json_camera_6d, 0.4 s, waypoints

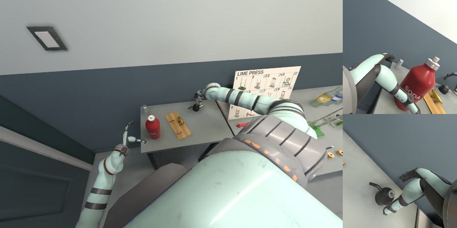R 183 -88 794, -3 59 81, -19 -80 58, 81, tips 13 -9 104, 18 87 105, 3 88 105. L -164 90 608, 77 -28 57, 58 66 -47, 81, tips 13 31 89, 18 -110 90, 3 -110 91. Base. Head -36 52. Camera 668, 3 -59 -81
{"right": {"position": [0.183, -0.088, 0.794], "rotation": [-0.982, 0.137, -0.131, -0.189, -0.796, 0.575], "gripper": 0.081, "thumb": [0.013, -0.009, 0.104], "index": [0.018, 0.087, 0.105], "middle": [0.003, 0.088, 0.105]}, "left": {"position": [-0.164, 0.090, 0.608], "rotation": [0.250, -0.693, -0.676, 0.584, 0.665, -0.465], "gripper": 0.081, "thumb": [0.013, 0.031, 0.089], "index": [0.018, -0.110, 0.090], "middle": [0.003, -0.110, 0.091]}, "base": [0.000, 0.000, 0.000], "head": [-0.630, 0.900]}

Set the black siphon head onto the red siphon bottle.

{"right": {"position": [0.182, -0.073, 0.814], "rotation": [-0.982, 0.137, -0.132, -0.189, -0.796, 0.575], "gripper": 0.063, "thumb": [0.013, 0.002, 0.104], "index": [0.018, 0.076, 0.106], "middle": [0.004, 0.076, 0.105]}, "left": {"position": [-0.126, 0.077, 0.632], "rotation": [0.251, -0.692, -0.677, 0.577, 0.668, -0.470], "gripper": 0.081, "thumb": [0.013, 0.031, 0.089], "index": [0.018, -0.110, 0.090], "middle": [0.003, -0.110, 0.091]}, "base": [0.000, 0.000, 0.000], "head": [-0.628, 0.900]}
